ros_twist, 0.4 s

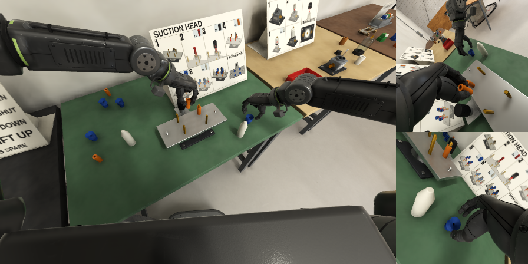R 495 -245 50, 0 0 -100, 74 68 0, 41, tips 13 12 104, 20 66 106, 5 67 105, -8 34 55, -18 33 50. L 485 6 144, 0 1 -100, -33 94 0, 8, tips 13 -30 105, 21 -49 105, 5 -51 105, -9 -35 50, -18 -34 45. Base. Camera 124 -6 510, 54 -4 -84, -7 -100 0

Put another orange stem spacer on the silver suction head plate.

right_twist: {linear: {x: 0.000, y: -0.001, z: 0.000}, angular: {x: 0.00, y: 0.00, z: 0.00}}
right_gripper: {position: 0.041}
right_thumb: {thumb_x: 0.000, thumb_y: 0.000, thumb_z: 0.000}
right_index: {index_x: 0.000, index_y: 0.000, index_z: 0.000}
right_middle: {middle_x: 0.000, middle_y: 0.000, middle_z: 0.000}
right_ring: {ring_x: 0.000, ring_y: 0.000, ring_z: 0.000}
right_little: {little_x: 0.000, little_y: 0.000, little_z: 0.000}
left_twist: {linear: {x: -0.056, y: -0.115, z: 0.006}, angular: {x: 0.00, y: 0.00, z: -0.21}}
left_gripper: {position: 0.000}
left_thumb: {thumb_x: 0.000, thumb_y: 0.000, thumb_z: 0.000}
left_index: {index_x: 0.000, index_y: 0.000, index_z: 0.000}
left_middle: {middle_x: 0.000, middle_y: 0.000, middle_z: 0.000}
left_ring: {ring_x: 0.000, ring_y: 0.000, ring_z: 0.000}
left_little: {little_x: 0.000, little_y: 0.000, little_z: 0.000}
cmd_vel: {linear: {x: 0.000, y: 0.000}, angular: {z: 0.000}}
